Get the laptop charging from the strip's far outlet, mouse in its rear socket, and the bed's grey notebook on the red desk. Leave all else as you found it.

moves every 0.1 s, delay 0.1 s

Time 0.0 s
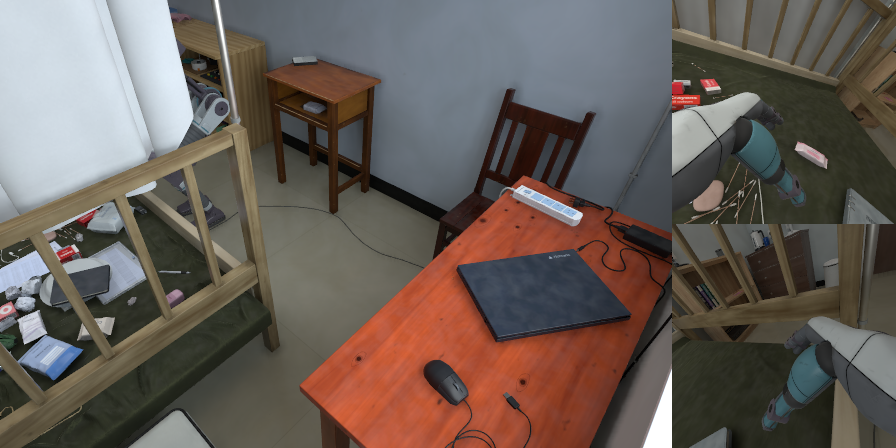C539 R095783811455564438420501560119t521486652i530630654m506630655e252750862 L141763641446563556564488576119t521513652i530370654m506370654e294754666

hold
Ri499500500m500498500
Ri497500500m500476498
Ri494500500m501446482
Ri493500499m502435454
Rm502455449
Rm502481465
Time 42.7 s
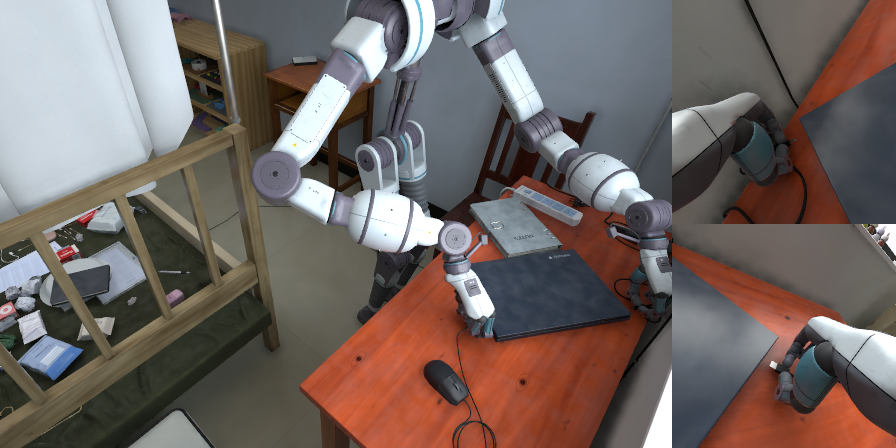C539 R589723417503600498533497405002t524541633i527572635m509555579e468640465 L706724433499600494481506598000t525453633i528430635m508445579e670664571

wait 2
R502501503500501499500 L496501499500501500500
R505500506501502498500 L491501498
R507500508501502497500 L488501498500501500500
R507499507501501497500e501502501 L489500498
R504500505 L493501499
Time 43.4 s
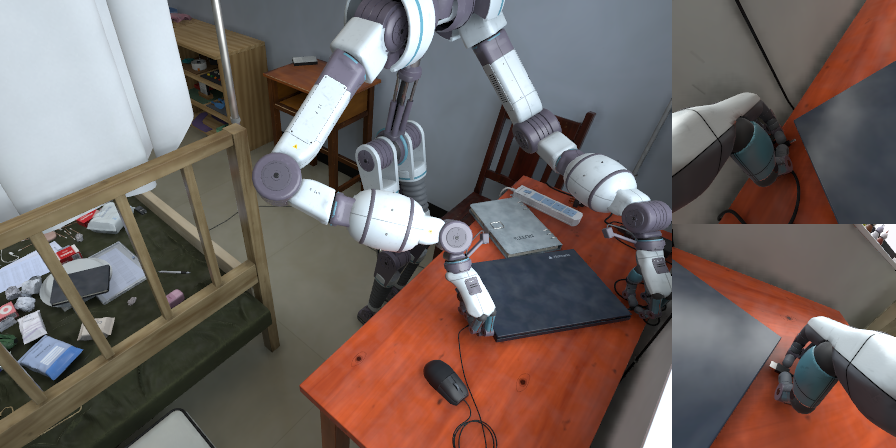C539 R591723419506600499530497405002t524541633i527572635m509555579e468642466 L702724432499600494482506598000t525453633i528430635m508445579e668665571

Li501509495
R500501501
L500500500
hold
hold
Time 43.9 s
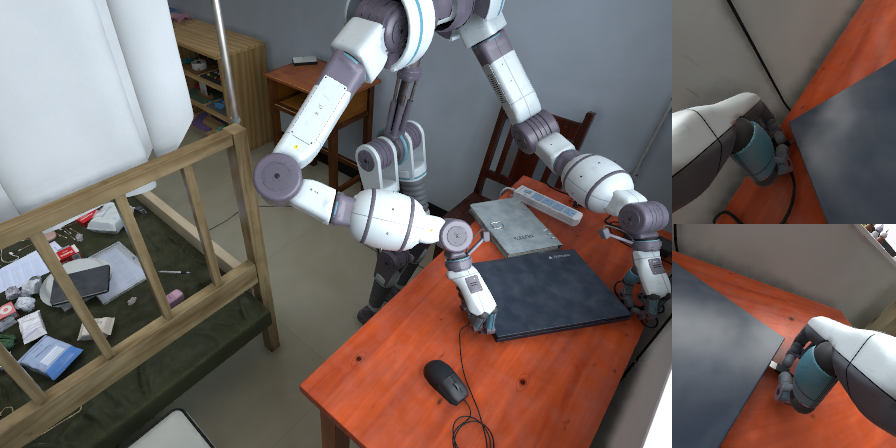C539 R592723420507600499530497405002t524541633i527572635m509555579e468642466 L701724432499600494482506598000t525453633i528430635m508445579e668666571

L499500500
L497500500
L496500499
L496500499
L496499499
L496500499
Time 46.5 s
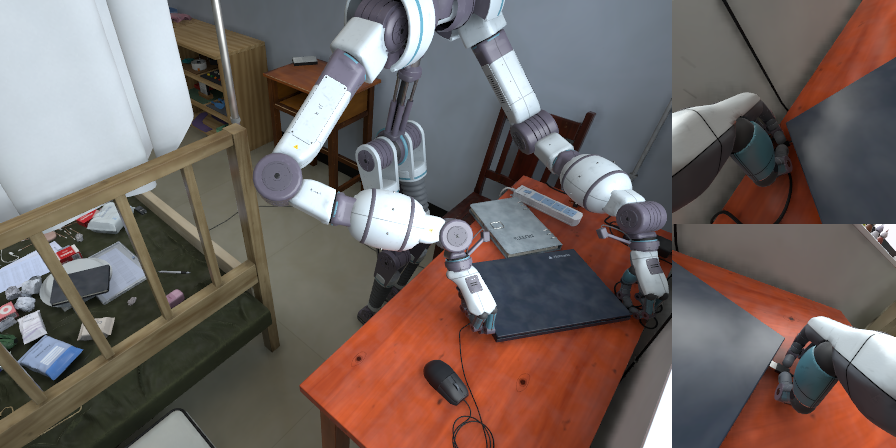C539 R592723420507600499530497405002t524541633i527572635m509555579e468642466 L700724433499600494483506598000t525453633i528430635m508445579e668666572

L499497499
L499497497
L499498496
L500500496
L500502497
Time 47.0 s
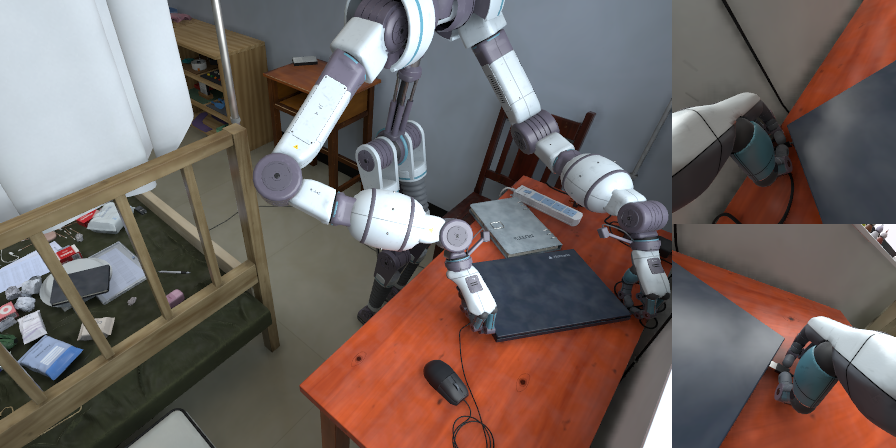C539 R592723420507600499530497405002t524541633i527572635m509555579e468642466 L700724432499600494483506598000t525453633i528430635m508445579e668665570

L499504499
L498504501
L498503503
L498501503
L498500503
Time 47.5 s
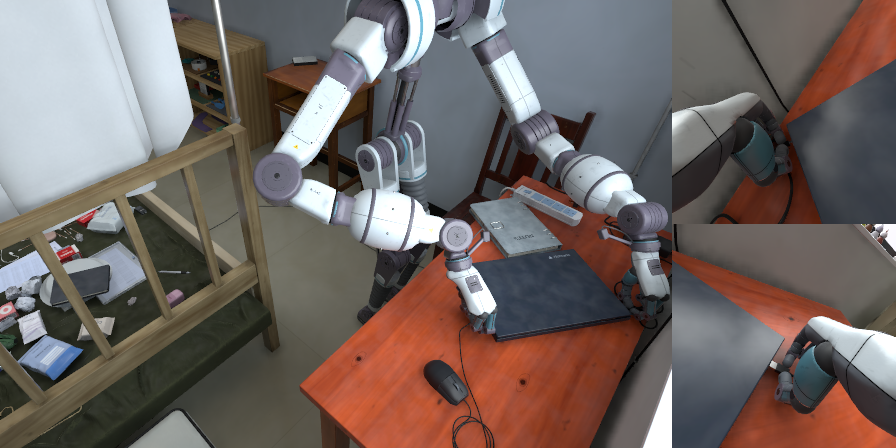C539 R592723420507600499530497405002t524541633i527572635m509555579e468642466 L700725432499600494483506598000t525453633i528430635m508445579e667666571

L498499501
L498499499
hold
hold
hold
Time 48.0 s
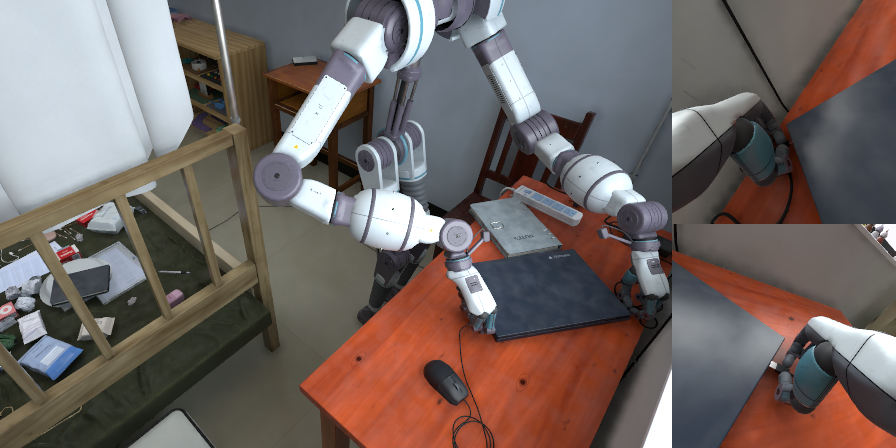C539 R592723420507600499530497405002t524541633i527572635m509555579e468642466 L700724432499600494483506598000t525453633i528430635m508445579e667666571

L503499501
L506499501
L509499502499499500500
L509499502
hold
hold
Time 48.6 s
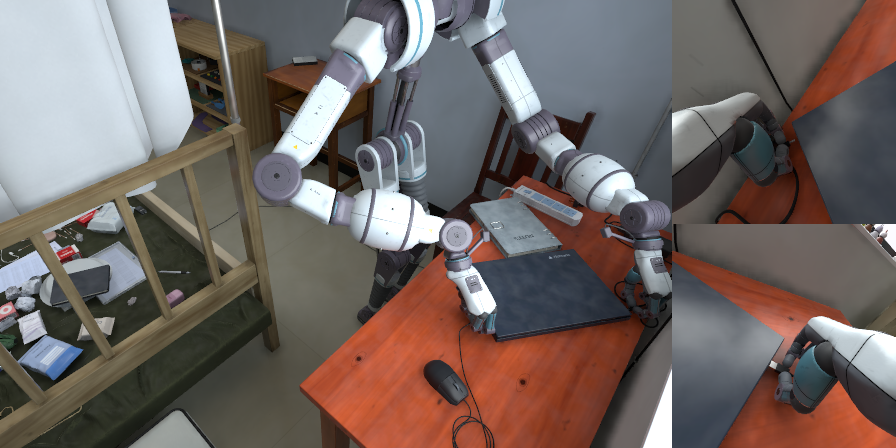C539 R592723420507600499530497405002t524541633i527572635m509555579e468642466 L703724433498600493482507598000t525453633i528430635m508445579e669665571

hold
L496502499500500503500
L493502498500499505500
L495501498500499504500
hold
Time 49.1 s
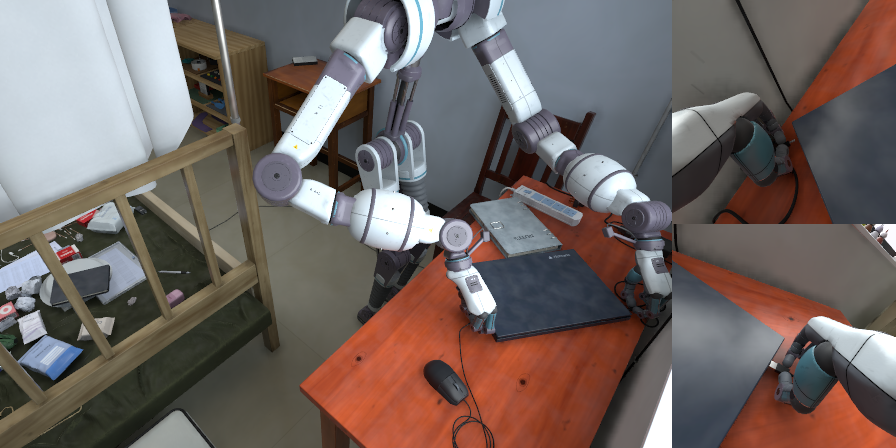C539 R592723420507600499530497405002t524541633i527572635m509555579e468642466 L701724432494600493481506598000t525453633i528430635m508445579e668665570

L500500500
hold
hold
L498500500
L497500499
L496501499
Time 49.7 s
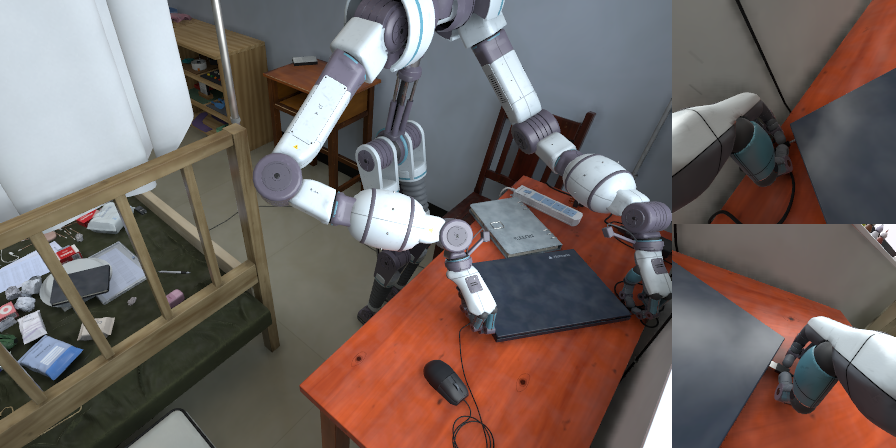C539 R592723420507600499530497405002t524541633i527572635m509555579e468642466 L700724432494600493481506598000t525453633i528430635m508445579e668665570

L496500499
L495500500
L495500499
L496500499
L497500499t502494498i502509494
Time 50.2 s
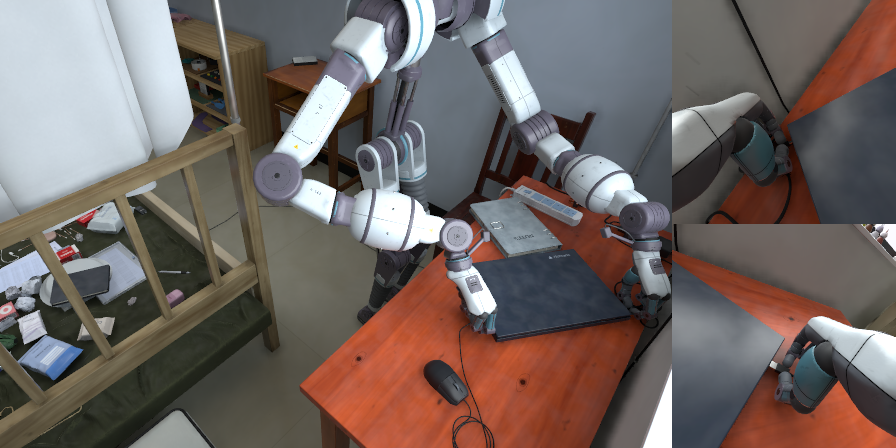C539 R592723420507600499530497405002t524541633i527572635m509555579e468642466 L699724432494600493480506598000t525453633i528430635m508445579e667666570

L498500499
hold
hold
hold
L498499500
hold
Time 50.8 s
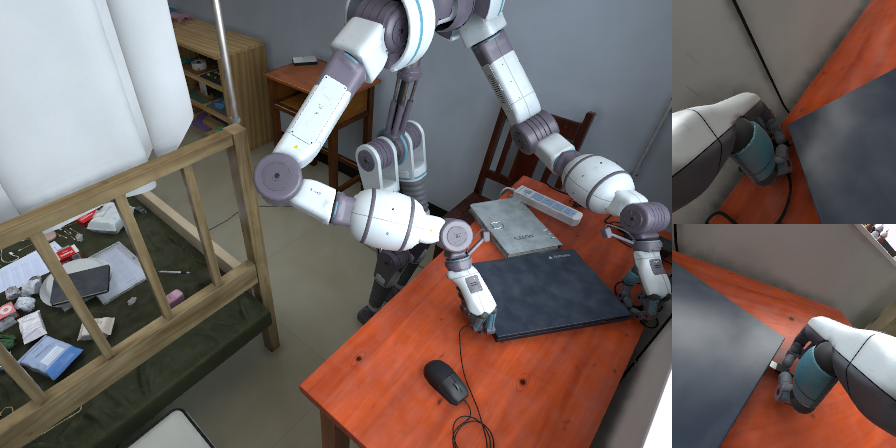C539 R592723420507600499530497405002t524541633i527572635m509555579e468642466 L700724432494600493480506598000t525453633i528430635m508445579e667666570

Rt502507497i502491494 L499499499
hold
L499500498
hold
L499502499
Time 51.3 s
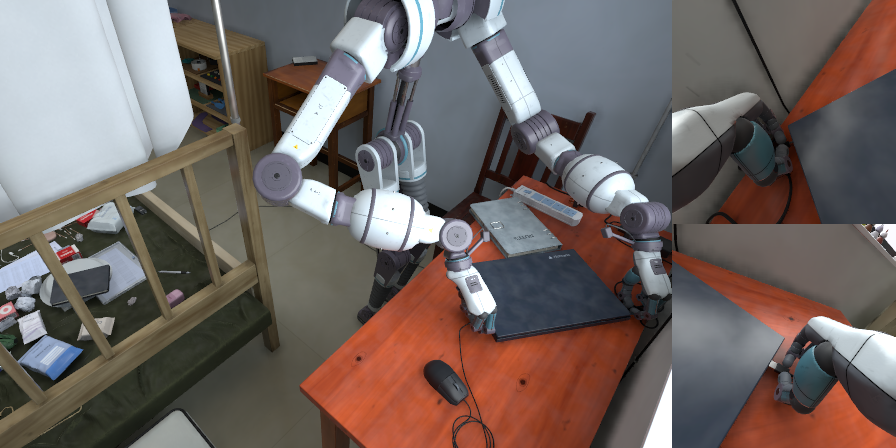C539 R592723420507600499530497405002t525541633i527572635m509555579e468642466 L700724431494600493481506598000t525453633i528430635m508445579e667665570

L499503501
L498502502
L498500503
L498499503
L498498502
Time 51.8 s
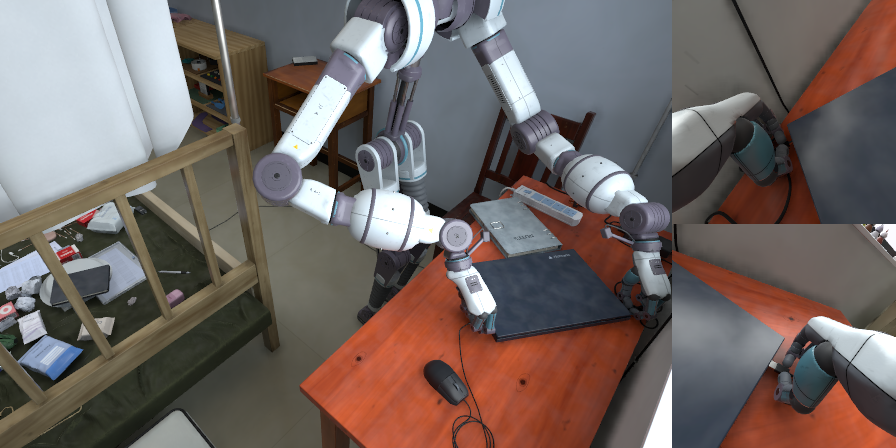C539 R592723420507600499530497405002t525541633i527572635m509555579e468642466 L700725432494600493480506598000t525453633i528430635m508445579e667666571

L499497500
L499496497
L500497496
L500499496
L499503497
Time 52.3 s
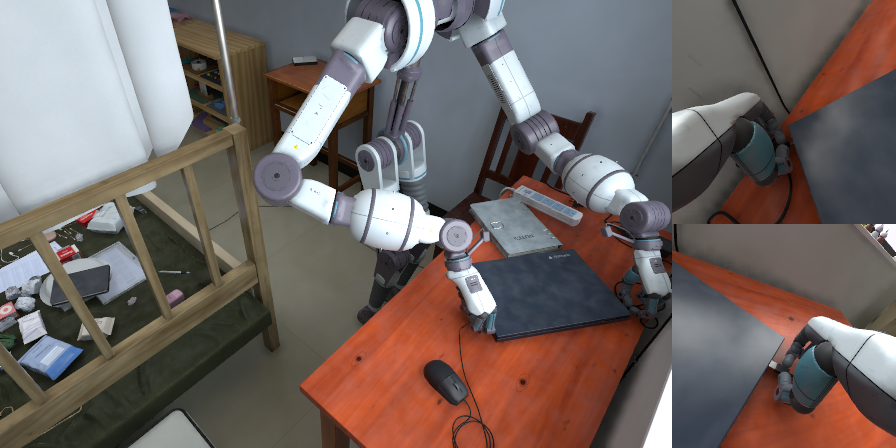C539 R592723420507600499530497405002t525541633i527572635m509555579e468642466 L700723432494600493481506598000t525453633i528430635m508445579e668665570

L499504498
L499504500
L498504502
L498502503
L498500503
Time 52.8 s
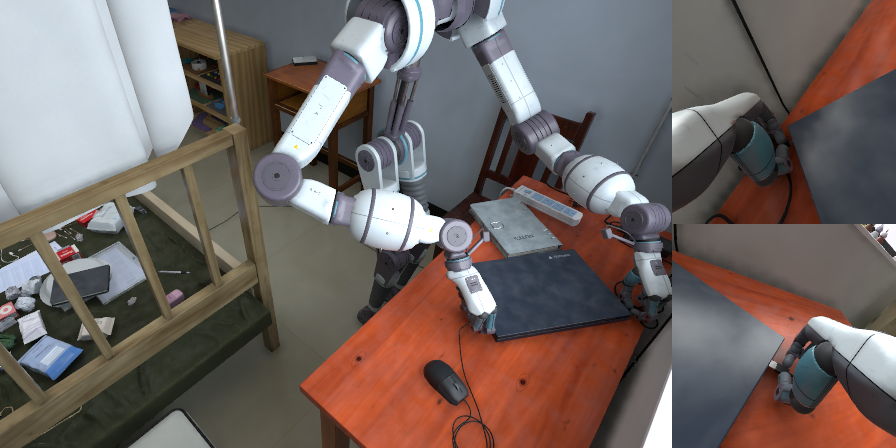C539 R592723420507600499530497405002t525541633i527572635m509555579e468642466 L700725431494600493481506598000t525453633i528430635m508445579e667665570

hold
L499499501
L499499500
L498499499
hold
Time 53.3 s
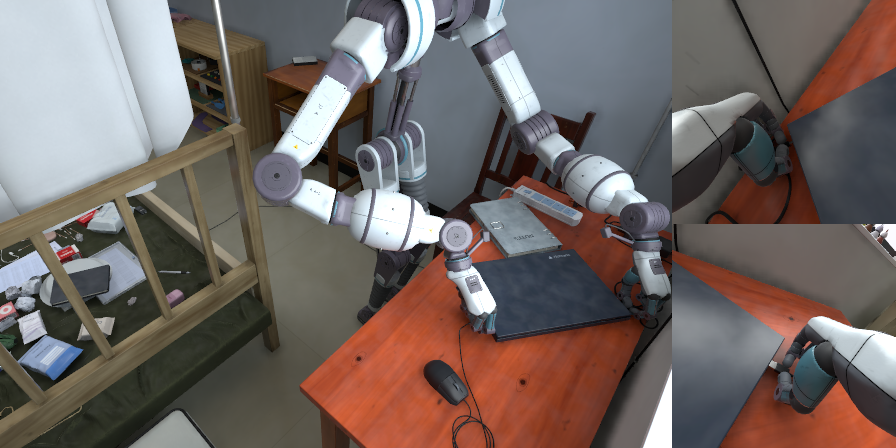C539 R592723420507600499530497405002t525541633i527572635m509555579e468642466 L700724432494600493480506598000t525453633i528430635m508445579e667666570

hold
Lt503493497
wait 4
R500501500
R500502500
R500502500
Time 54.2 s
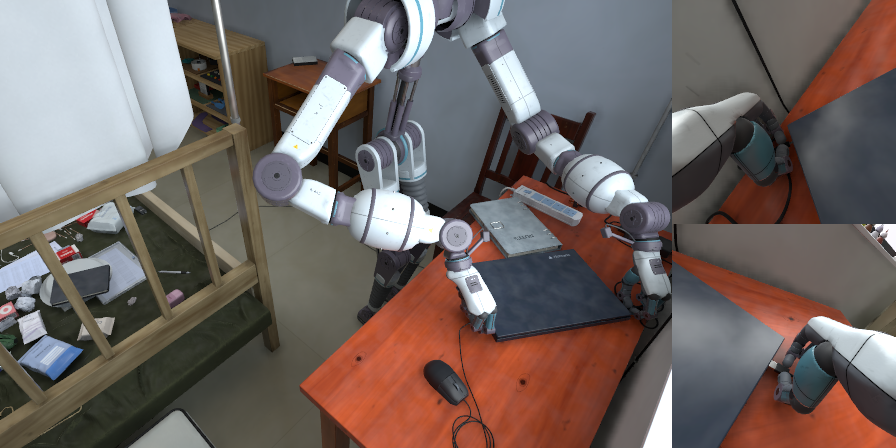C539 R592724420507600499530497405002t525541633i527572635m509555579e468642466 L700724432494600493481506598000t525453633i528430635m508445579e667666570

R500502500
hold
R500502500
R501502500
hold
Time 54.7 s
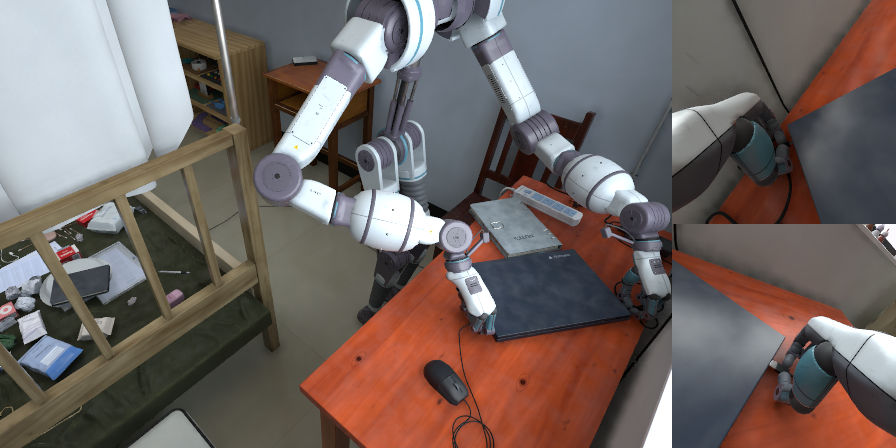C539 R592725420507600499530497405002t525541633i527572635m509555579e468643466 L700724432494600493481506598000t525453633i528430635m508445579e667666570

R500501500
R501500499t500508497
R501500499500501501500
R501499498499502501500
R500498498499503502500
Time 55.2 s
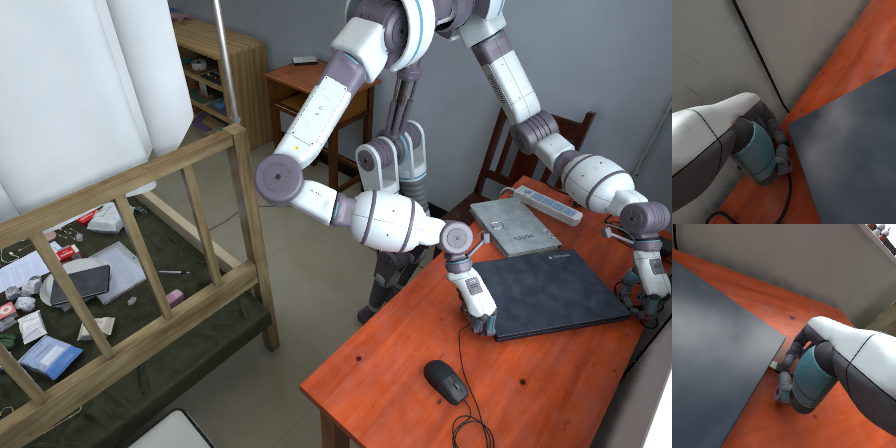C539 R592725420507600499529497404002t525541633i527572635m509555579e469644466 L700724432494600493481506598000t525453633i528430635m508445579e667666570

R500498498500504502500
R501498499500504502500
R501499500500505501500
R501499501499506501500
R500499502499506501500
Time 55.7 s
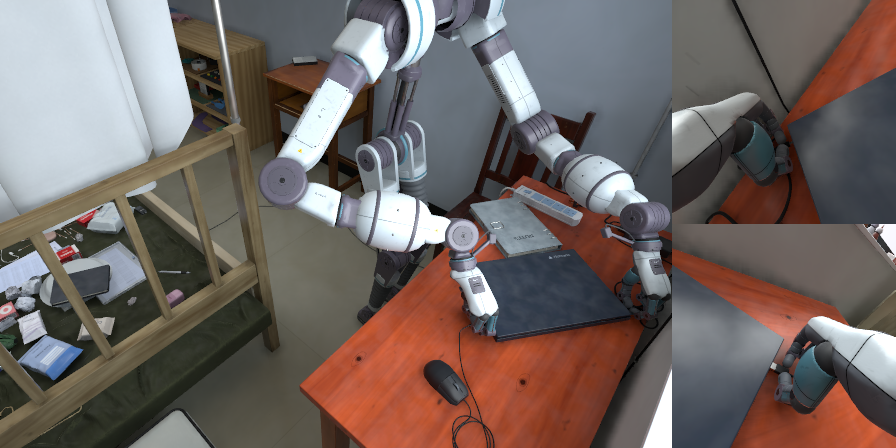C539 R593724420504600499522498403002t524541634i527572634m509555579e472647467 L700724432494600493481506598000t525453633i528430635m508445579e667666570

R500500502500506501500
R500500503500506501500
R500500503500504500500
R501500503
hold
